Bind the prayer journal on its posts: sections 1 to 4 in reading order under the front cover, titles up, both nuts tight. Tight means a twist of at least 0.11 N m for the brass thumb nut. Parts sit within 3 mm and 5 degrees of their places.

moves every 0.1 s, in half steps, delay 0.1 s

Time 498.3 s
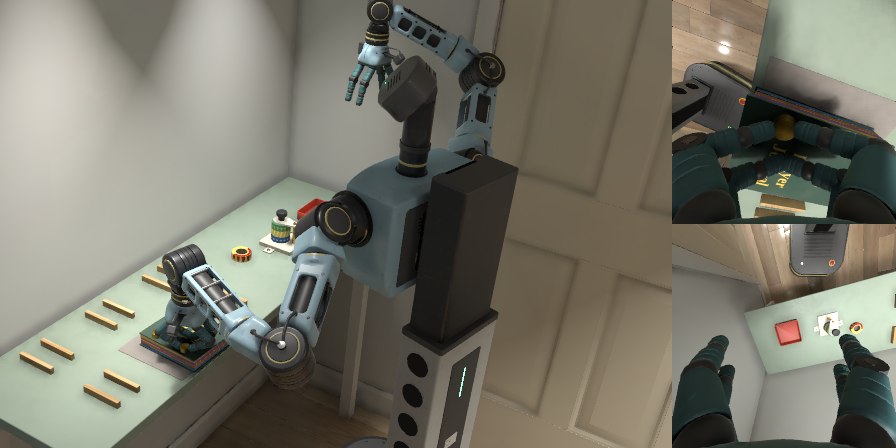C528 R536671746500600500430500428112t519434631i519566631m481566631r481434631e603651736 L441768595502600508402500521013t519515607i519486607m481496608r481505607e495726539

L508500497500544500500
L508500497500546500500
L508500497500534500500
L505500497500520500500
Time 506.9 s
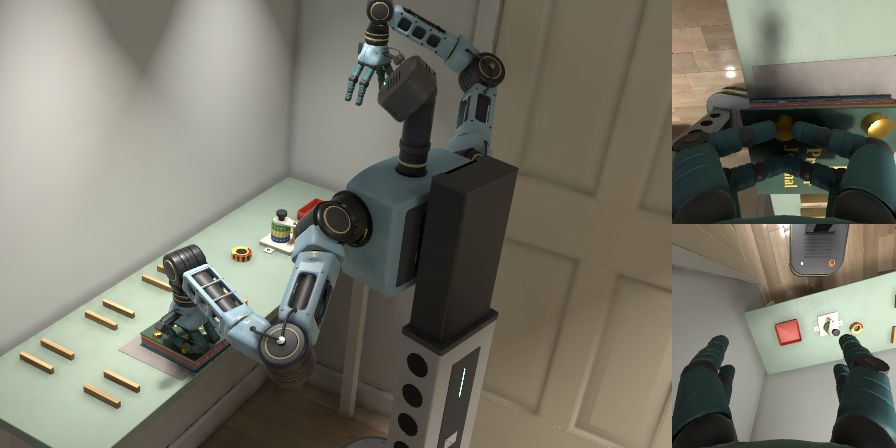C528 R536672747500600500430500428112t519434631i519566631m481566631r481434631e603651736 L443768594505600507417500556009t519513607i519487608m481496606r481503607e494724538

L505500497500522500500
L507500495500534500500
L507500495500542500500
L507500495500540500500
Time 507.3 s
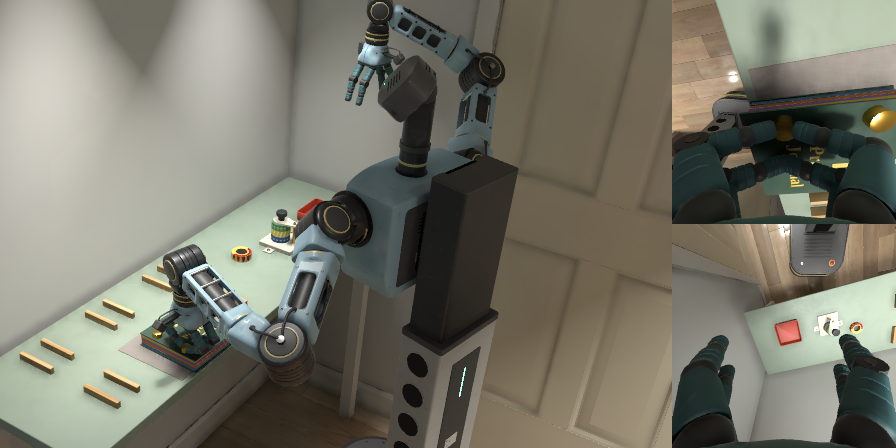C528 R536672747500600500430500428112t519434631i519566631m481566631r481434631e603651736 L443768594506600506424500566009t519513607i519487608m481497605r481503607e494723537

L500498500500488500500
Lt500489493i500517484m500514488r500485485
hold
hold
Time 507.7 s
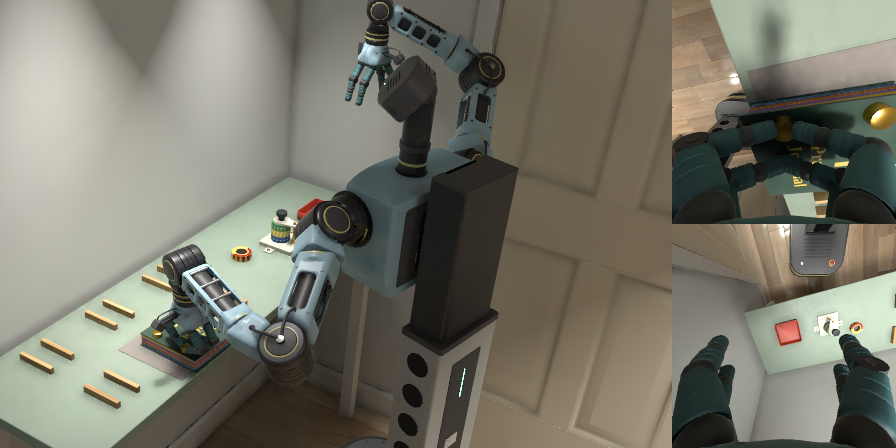C528 R536671746500600500430500428112t519434631i519566631m481566631r481434631e603651736 L443768594506600506424501565009t519513607i519487608m481496606r481503608e494723537

hold
L504500498500514500500
L507500498500532500500
L508500497500544500500r500483482
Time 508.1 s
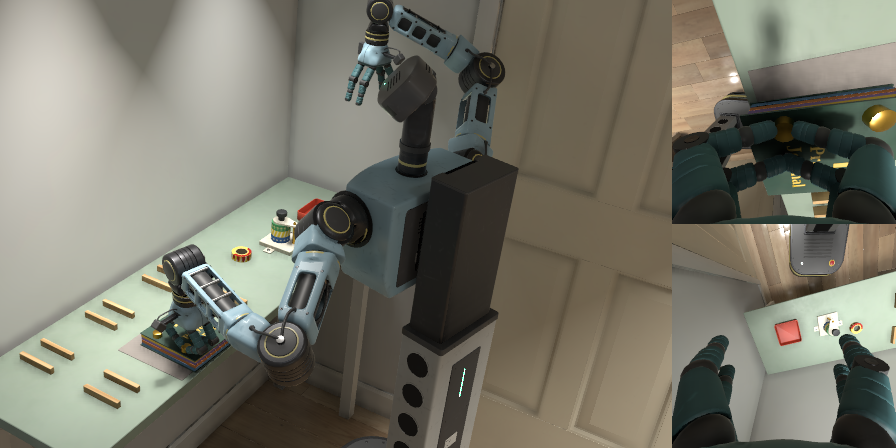C528 R536671746500600500430500428112t519434631i519566631m481566631r481434631e603651736 L443768594506600506426501567010t519513607i519487608m481496606r481505609e494723537

L510500495500548500500
L508500497500536500500
hold
hold
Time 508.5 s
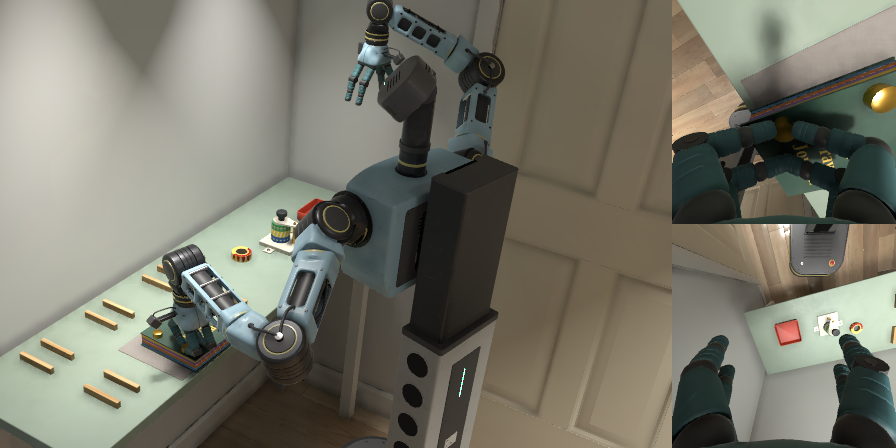C528 R536671746500600500430500428112t519434631i519566631m481566631r481434631e603651736 L444768593508600505443501582010t519513607i519487608m481497606r481504608e493721537

hold
hold
L503498500500500500500
hold
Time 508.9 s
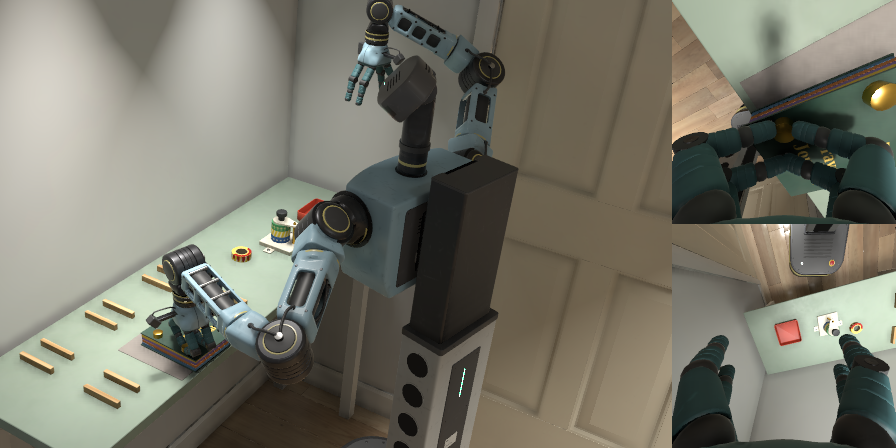C528 R536671746500600500430500428112t519434631i519566631m481566631r481434631e603651736 L444768593508600505444500583010t519513607i519487608m481496606r481505609e493721537

hold
hold
L503498500
hold
Lm500514487r500483482
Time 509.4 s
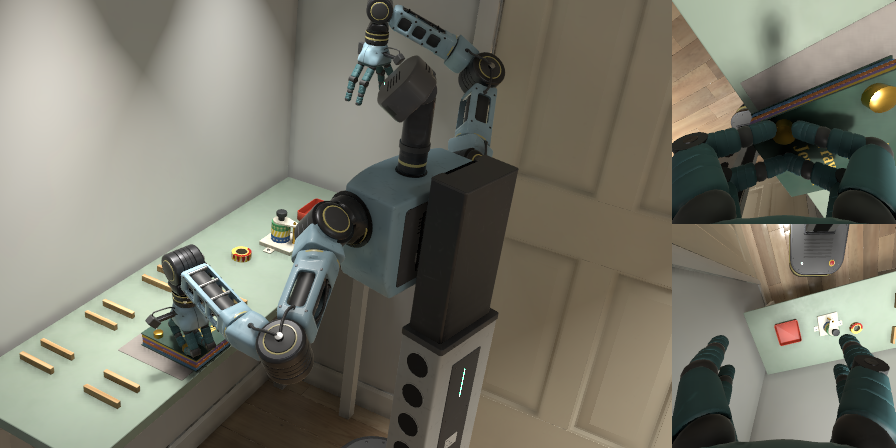C528 R536671746500600500430500428112t519434631i519566631m481566631r481434631e603651736 L444768593508600505444500583011t519514608i519486608m481496606r481505609e493721537

Lt500491494i500514490r500482481
Lt500493496i500508497m500515486r500483481
Lt500494496i500507497m500514486
Lm500513486r500484481
L503500500t500498497i500503497m500509489r500489485
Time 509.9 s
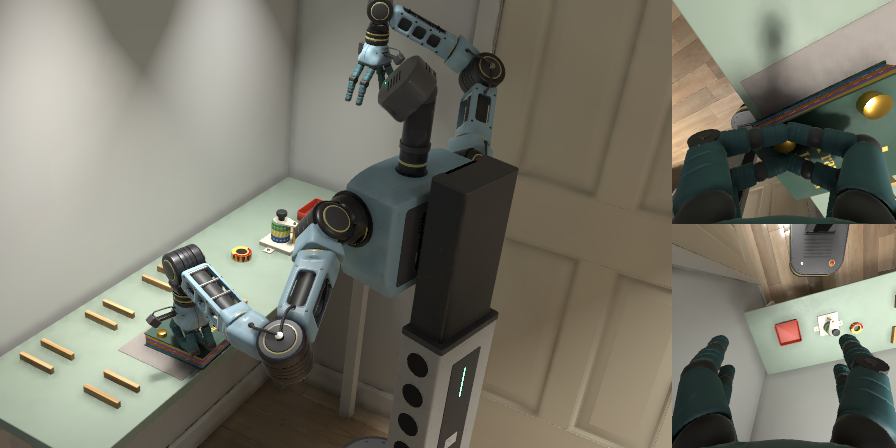C528 R536671747500600500430500428112t519434631i519566631m481566631r481434631e603651736 L444768593508600505444501583000t519507605i519496602m481496606r481505609e493721537

Lt500506501i500493502m500495497r500503494
L504500501t500515504i500483506m500481503r500517500
Lt500515505i500481507m500478505r500520503
L503498500t500510503i500487505m500484505r500516504
L503494500t500504501m500493502r500507501
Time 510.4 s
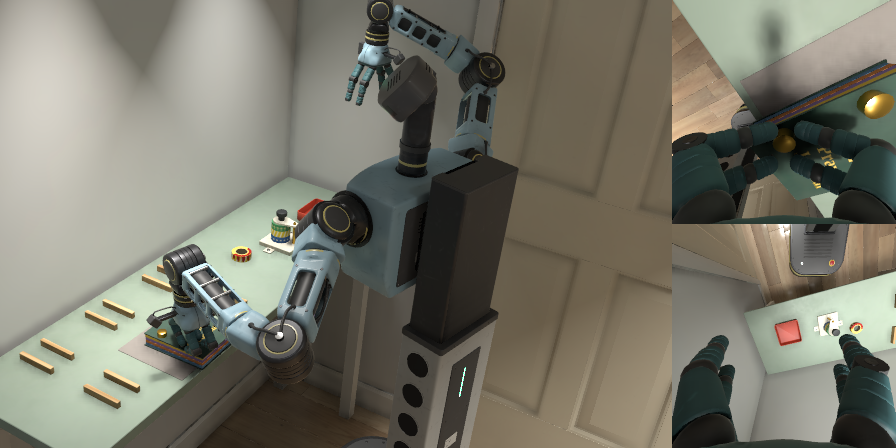C528 R536671747500600500430500428112t519434631i519566631m481566631r481434631e603651736 L444768593508600505444501583018t519519608i519484607m481483607r481517608e494721537

L501488499r500501500
L501482499m500501500
L499478501499496501500t500499500i500501500r500498500
L496478504499490501500m500502500
